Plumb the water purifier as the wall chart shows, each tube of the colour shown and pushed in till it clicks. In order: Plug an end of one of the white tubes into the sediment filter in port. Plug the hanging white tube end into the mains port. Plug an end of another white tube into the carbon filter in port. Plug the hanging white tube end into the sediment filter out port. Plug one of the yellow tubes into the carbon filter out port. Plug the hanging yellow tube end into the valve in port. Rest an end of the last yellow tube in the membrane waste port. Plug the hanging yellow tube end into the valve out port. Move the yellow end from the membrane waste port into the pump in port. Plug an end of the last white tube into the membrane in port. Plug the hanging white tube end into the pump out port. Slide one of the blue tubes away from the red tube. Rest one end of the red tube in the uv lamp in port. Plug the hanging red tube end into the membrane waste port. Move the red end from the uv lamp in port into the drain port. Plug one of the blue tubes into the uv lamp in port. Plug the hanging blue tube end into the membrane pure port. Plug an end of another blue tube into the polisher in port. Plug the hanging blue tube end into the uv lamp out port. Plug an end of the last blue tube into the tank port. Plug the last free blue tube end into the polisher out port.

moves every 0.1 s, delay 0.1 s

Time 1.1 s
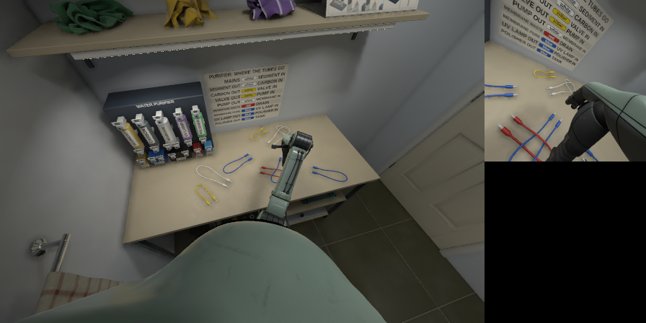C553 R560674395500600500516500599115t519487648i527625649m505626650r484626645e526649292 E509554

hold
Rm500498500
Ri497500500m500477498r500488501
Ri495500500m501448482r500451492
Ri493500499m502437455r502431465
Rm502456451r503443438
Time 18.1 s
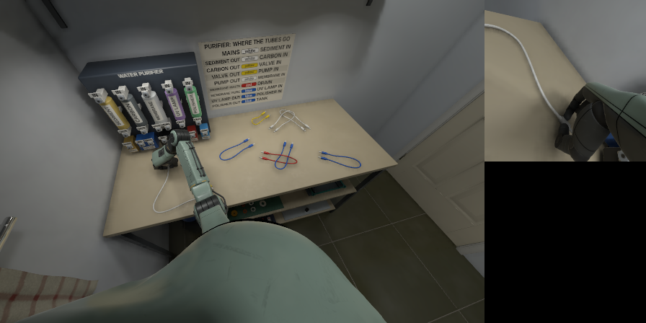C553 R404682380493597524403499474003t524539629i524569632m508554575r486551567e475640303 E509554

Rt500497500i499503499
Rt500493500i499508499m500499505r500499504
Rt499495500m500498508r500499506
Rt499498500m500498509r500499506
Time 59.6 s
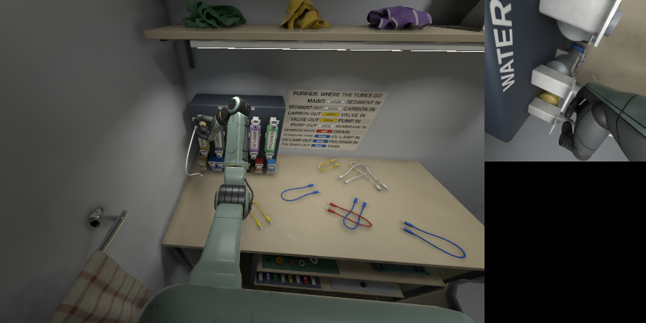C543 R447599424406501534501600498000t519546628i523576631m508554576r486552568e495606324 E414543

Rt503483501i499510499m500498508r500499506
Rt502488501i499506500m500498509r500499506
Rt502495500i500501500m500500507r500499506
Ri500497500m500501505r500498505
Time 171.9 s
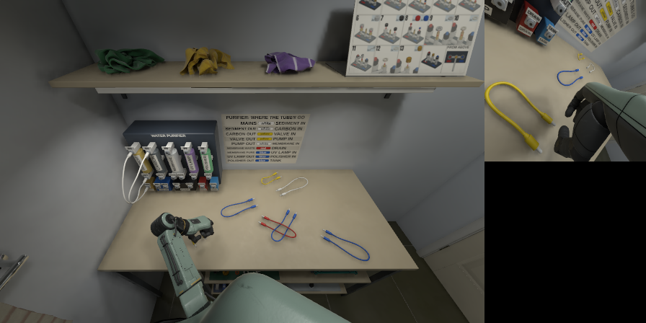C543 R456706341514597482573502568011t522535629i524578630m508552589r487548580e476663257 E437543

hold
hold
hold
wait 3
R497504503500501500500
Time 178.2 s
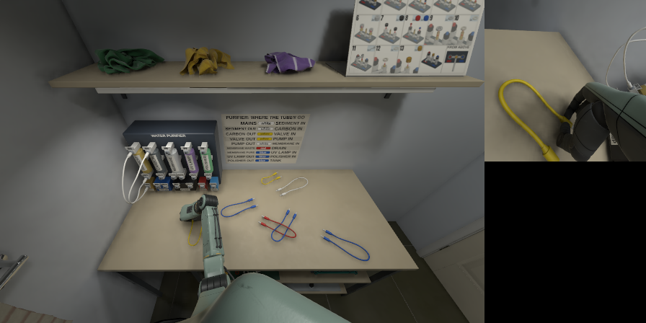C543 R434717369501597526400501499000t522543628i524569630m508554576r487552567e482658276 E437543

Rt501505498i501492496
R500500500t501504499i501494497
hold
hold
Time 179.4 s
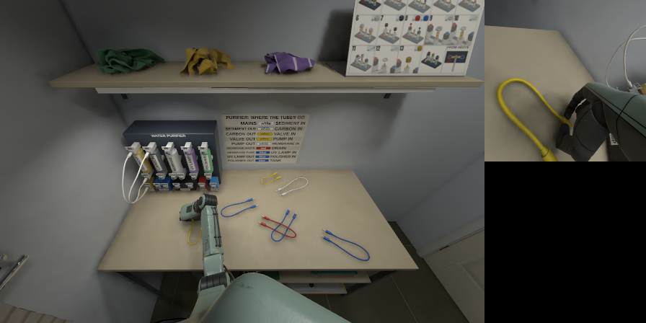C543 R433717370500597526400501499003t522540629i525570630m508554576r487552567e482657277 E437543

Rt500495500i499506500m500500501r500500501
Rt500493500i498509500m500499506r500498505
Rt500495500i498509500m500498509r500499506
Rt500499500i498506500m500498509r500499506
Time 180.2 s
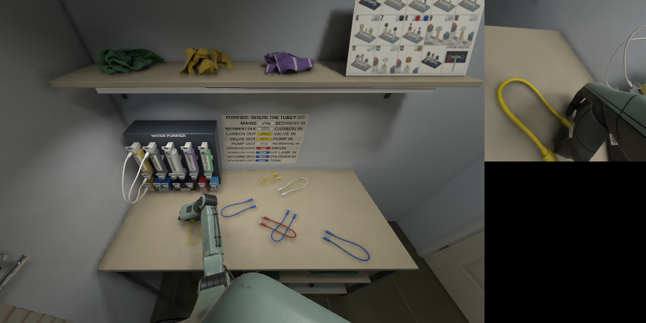C543 R433718370500597526400501499013t522534629i523581630m508552588r487549577e482657277 E437543

R500497500i499498501m500500501
R500491500i500498500
R500483500500502501500i500497500
R499476500500504501500
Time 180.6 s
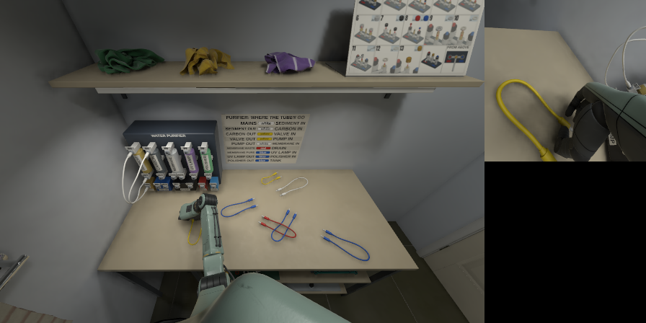C543 R433716370500597526400501499012t522535629i523580631m508552590r487548579e482657276 E437543

R499477500499510503500i500499500
R498484501499518505500
R497492501499525506500
R497496500499528507500
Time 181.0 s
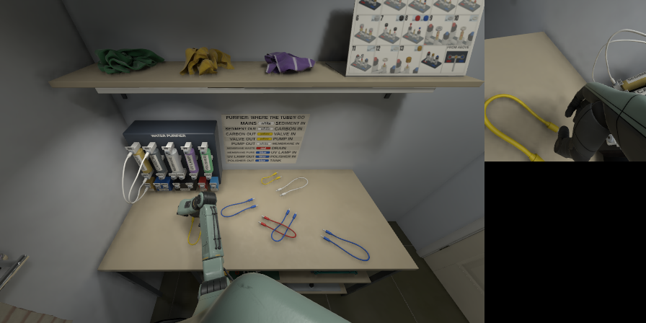C543 R432706370500597525402495520011t522535629i523578631m508552590r487548579e483660270 E437543

R498497500499529508500
R498498500499529509500
R499499500499529508500
R499499500499527508500
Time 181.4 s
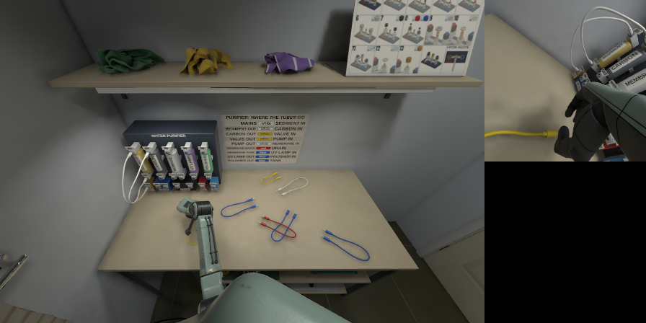C543 R431705370499598522422485561011t522535629i523578631m508552590r487548579e484663260 E437543

R499499500500525508500
R500499499500524507500
R501499499500524507500
R501499499500523507500
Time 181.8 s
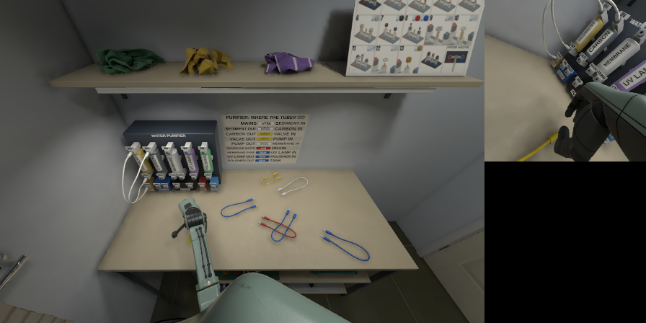C543 R431705370496597522449479583011t522535629i523578631m508552590r487548579e484664255 E437543

R501500499500523508500
R501500499500523508500
R502501498500523508500
R502501498500524508500
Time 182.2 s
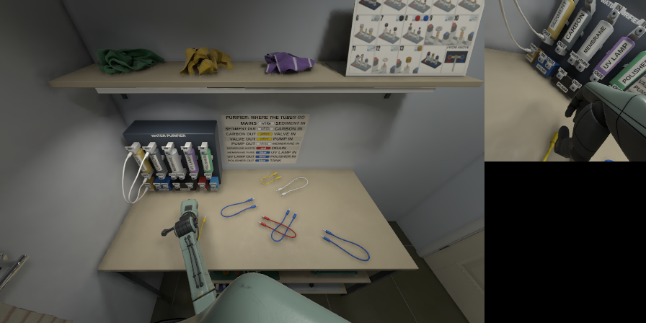C543 R432704370492597524488475596011t522535629i523578631m508552590r487548579e483665251 E437543

R501501497500524508500
R501501497501524508500
R502502496501526508500
R502502496501528509500
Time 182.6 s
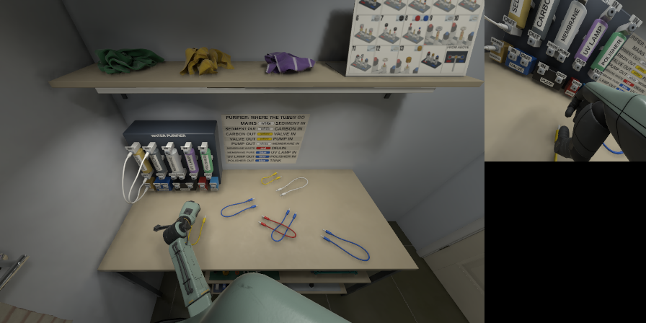C543 R432705369490595528522475594011t522535629i523578631m508552590r487548579e482665251 E437543

R501502495502529510500
R501503494502529510500
R501503494501529509500
R500503494501529509500
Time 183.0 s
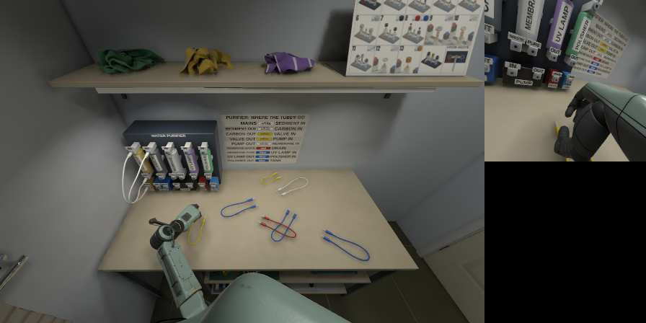C543 R433706367489593536563479575011t522535629i523578631m508552590r487548579e477664254 E437543

R500503493502529509500
R500504492502529509500
R500504492501529509500
R500503493501528509500
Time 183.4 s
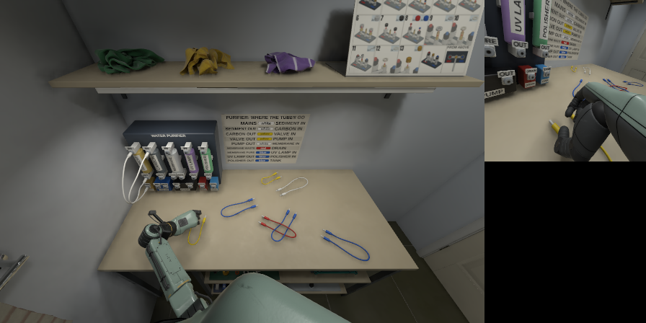C543 R434707364493590543591488539011t522535629i523578631m508552590r487548579e469661260 E437543

R499502494501524508500
R499502495500517506500
R500501497500510503500
hold
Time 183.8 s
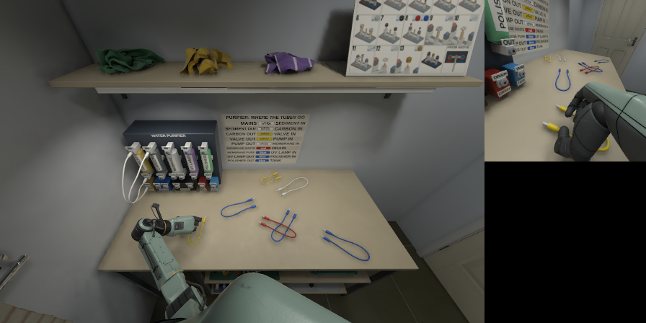C543 R434707361499588547600499505011t522535629i523578631m508552590r487548579e463657266 E437543

hold
hold
hold
hold
R499504504499499500500
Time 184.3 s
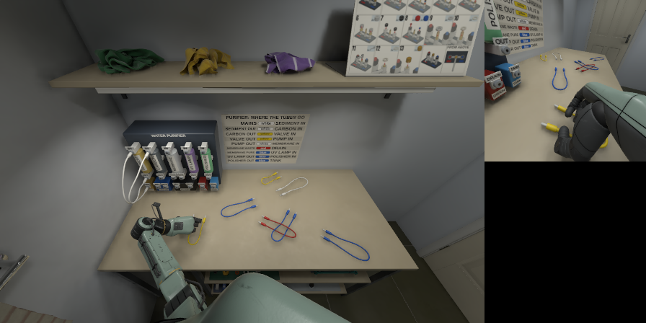C543 R434708361500588547600499501011t522535629i523578631m508552590r487548579e462657267 E437543

R499509509499498501500
R500515514499498501500
R500519516500497501500
R500517512
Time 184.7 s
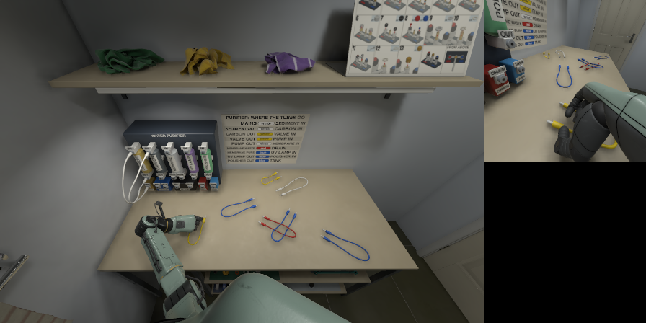C543 R434713366498589546600500504011t522535629i523578631m508552590r487548579e461656270 E437543

R500514505500499500500
R500510501
R500506500
hold
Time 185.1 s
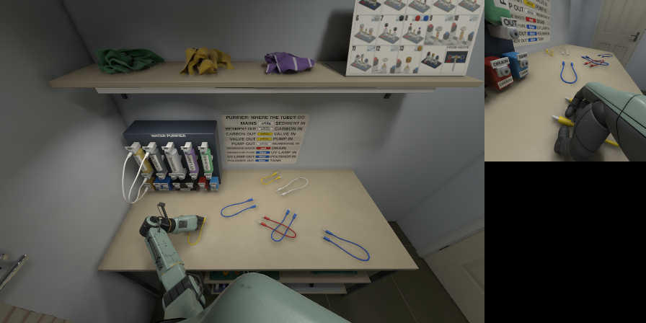C543 R434718368497589546600500505011t522535629i523578631m508552590r487548579e460654272 E437543

R500503500
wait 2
Rt500502500i500496500
Rt500504500i501495500
Ri501495500
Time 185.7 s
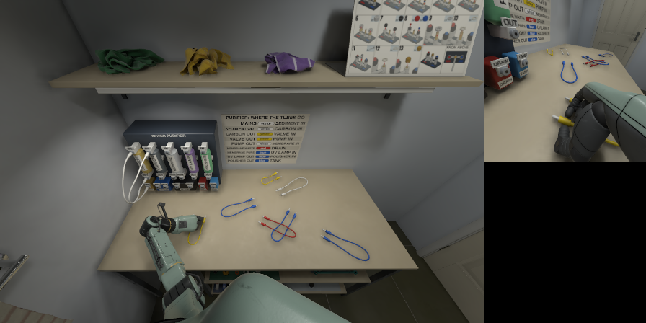C543 R433718368497589546600501505009t522536628i523576630m508552590r487548579e460654272 E437543

Ri501495500
Ri500495500
Rt499502500i500495500
Rt499502500i500495500
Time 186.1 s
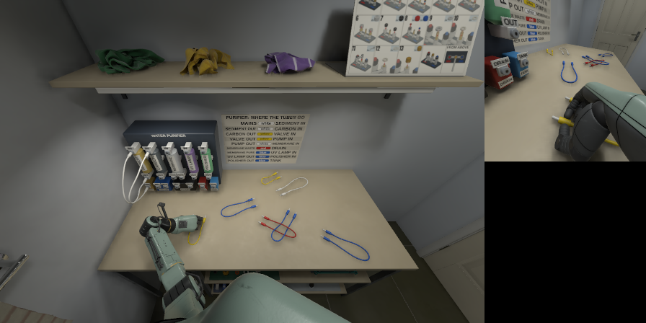C543 R433718368497589546600501505003t523539628i524570630m508552590r487548579e460654272 E437543

Rt499500500i500499499
Rt500505498i501495497m500500497r500500498
Rt501510495i502491494m500499496r500500496
Rt501512495i502489494m500500496
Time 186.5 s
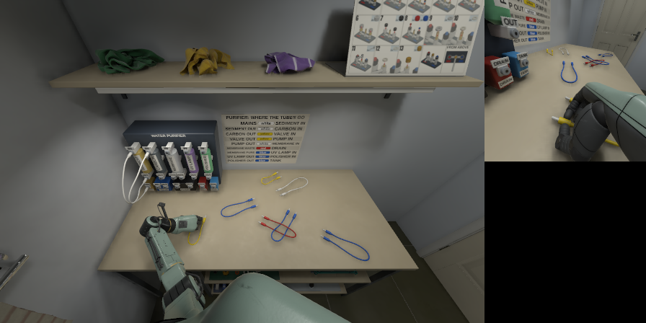C543 R433718368497589546600501505001t523540628i525568630m508552588r487548578e460654272 E437543

Rt501512496i502489495m500500496r500500496
Rt501512496m500500496r500500497
Rm500500496r500500497
Rt501512495m500500496r500501497
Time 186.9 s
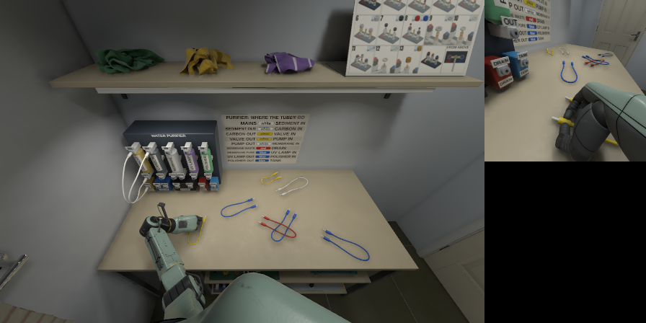C543 R433718368497589546600501505000t523541627i525567630m508552582r487548573e460654272 E437543

hold
Rm500500496r500501497
hold
Rm500501498r500501498
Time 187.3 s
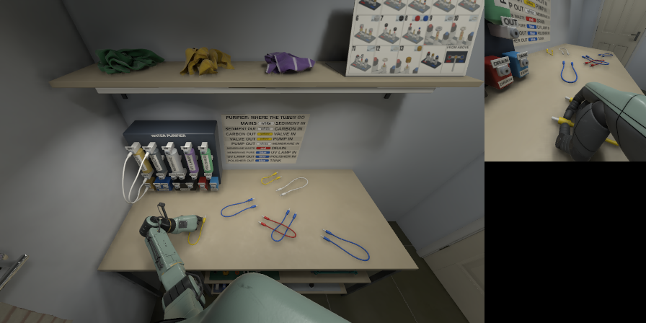C543 R433718368497589546600501505000t523541627i525567630m508552577r487550569e460654272 E437543

hold
Rm500502499r500502499
hold
R501500499
R501496499
R499485501500500501500t501510496i502491495r499500499
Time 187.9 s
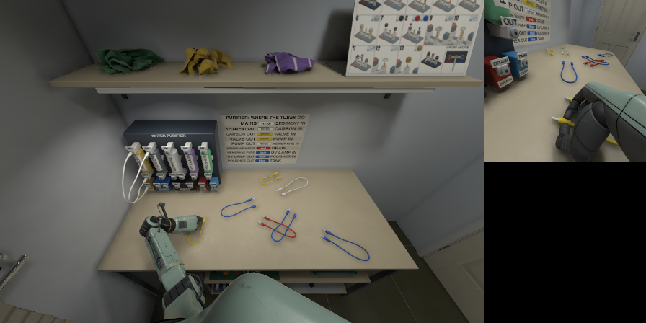C543 R434718368497589546600500505001t523541628i525567630m508554576r487552568e460654272 E437543

R495471504501499502500t501506498i501494497
R490460507501498504500t501504499i501495498
R485451510502498506500t501505498
R482446512502498508500t501507497i501493496
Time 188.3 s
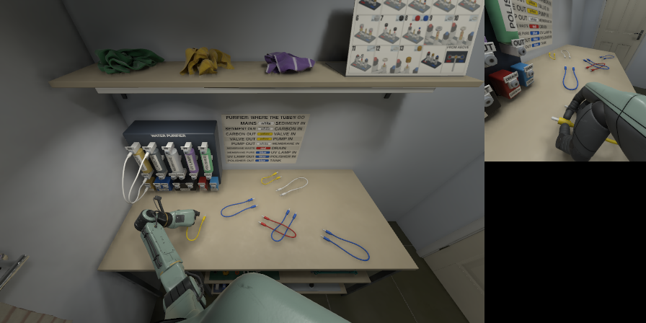C543 R430704370492588547600505507002t523540628i525567631m508555576r486552567e460655272 E437543

R480445513502497509500t501509496i501492495
R479444513503497509500t501510496i502491495
R479444512503497509500t501511495i502490494
R478444513502497509500t502512494i503489493
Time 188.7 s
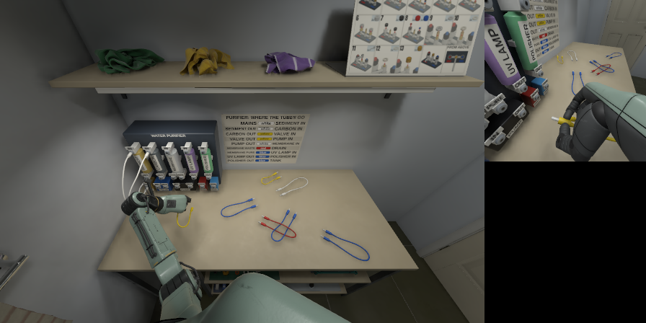C543 R421679376478584550598518512001t522541628i525567630m508555576r486552567e457652276 E437543

R478445513502496509500t502512495
R479446513503496510500t502513495i502487494
R480447512503497510500
R483455509502497508500
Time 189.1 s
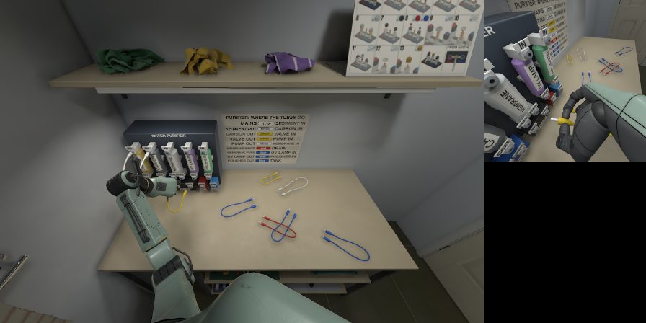C543 R411654382464578551593532518000t522541628i529566630m508555576r486552567e451645284 E437543

R487469506502497505500
R493483504501498503500t504514493i498488493
R497493501
hold
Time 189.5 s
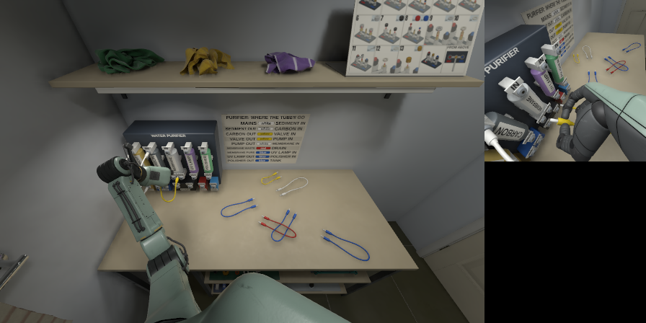C543 R406642384457574551590538522000t522541629i529566631m508555576r486552567e447639289 E437543

R500500500t503510495i497492495
Rt503506497i497495497
hold
Ri501495497
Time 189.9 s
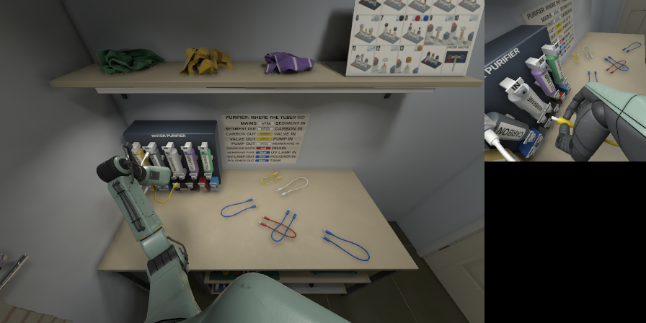C543 R405642384456574551590538522001t524540629i525567631m508555576r486552567e447639290 E437543

R501500500
hold
hold
R500500500
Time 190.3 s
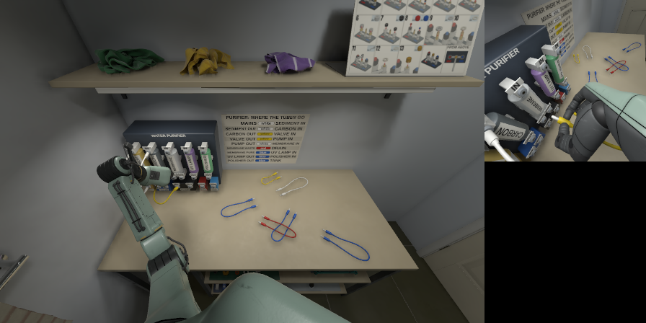C543 R406642384456574552590538522002t524541628i525568631m508555576r486552567e447639289 E437543

hold
hold
R500502500
R500507500e500507500
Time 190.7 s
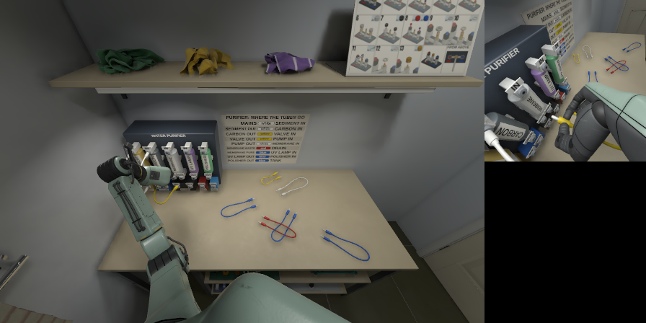C543 R406642384456574552590538522002t524541628i525568631m508555576r486552567e447639289 E437543

R500513500e500515500
R500519500e500520500
R500524500e501522499
R500526500e501523498
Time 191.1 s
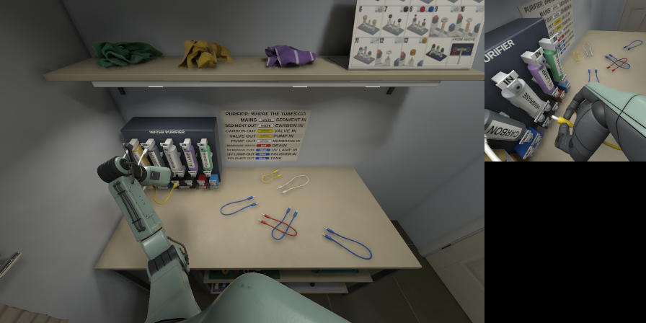C543 R406643384456574552590538522002t524541628i525568631m508555576r486552567e447638289 E437543

R500524500e501522499
R500521500e500521499
R500519500e500520500
R500518500e500520500
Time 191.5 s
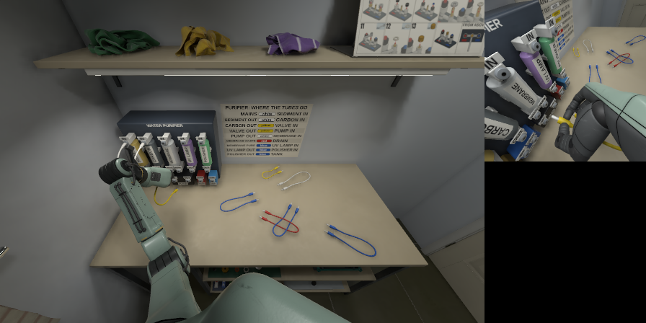C543 R406644384456574552590538522002t524541628i525568631m508555576r486552567e448639289 E437543

R500519499e500520500
R500519499e500520500
R500520500e500520500
R500519500e500520500
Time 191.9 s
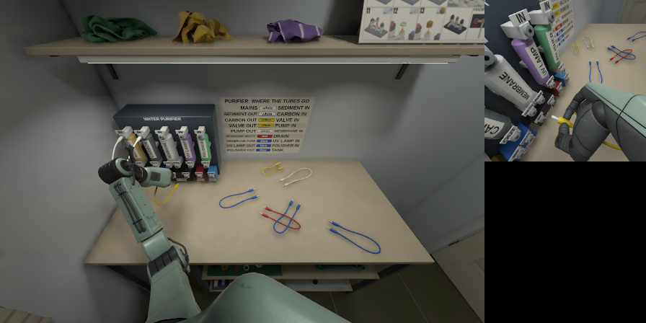C543 R406644384456574552590538522002t524541628i525568631m508555576r486552567e448639289 E437543

R500515500e499519501
R500508500e498512502
hold
R500499500
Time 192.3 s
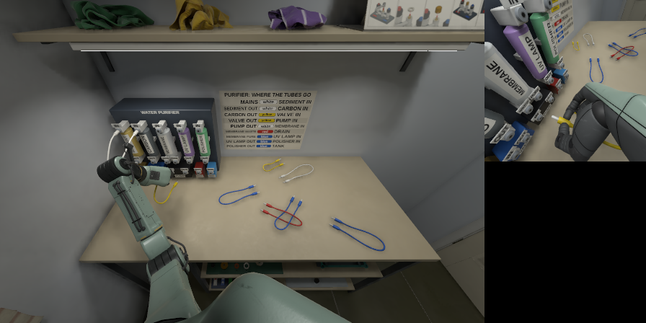C543 R406642384456574552590538522002t524541628i525568631m508555576r486552567e447639289 E437543

hold
hold
hold
hold
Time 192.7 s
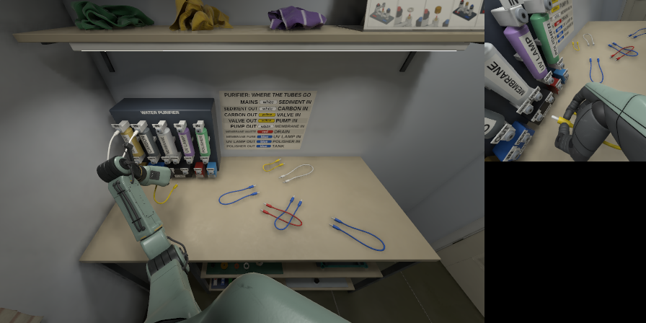C543 R406642384456574552590538522002t524541628i525568631m508555576r486552567e447639290 E437543

hold
R495501504499501503500t500507497i501492496r500500501
R489503509497501506500t500512495i502488494m500499501
R480505515493501510500t501514494i503487493
